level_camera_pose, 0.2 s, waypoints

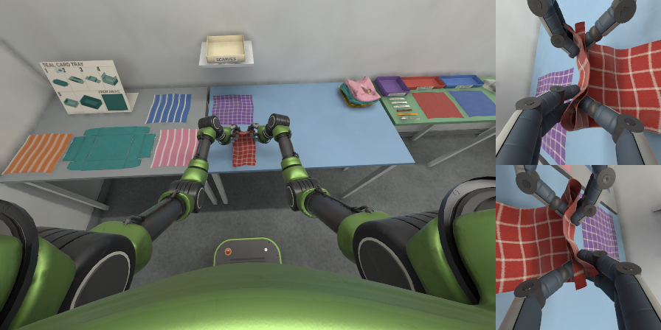R 18 767 628, -54 55 64, -2 -76 64, 0, tips 0 -5 144, 12 7 146, -12 8 146. L -59 773 626, 49 56 67, 2 76 -65, 0, tips 0 6 143, 12 -6 145, -12 -8 145. Base. Camera 1633, 0 88 47, 100 0 0
R505692407446555564498424564000t500500500i500500500m500500500 L485693406549556567502576435000t500500500i500500500m500500500 B500500500

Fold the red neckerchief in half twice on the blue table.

R505695404447557562498425567001t500505498i500494498m500496498 L485696403549557566502575434000t500487493i500512495m500511495
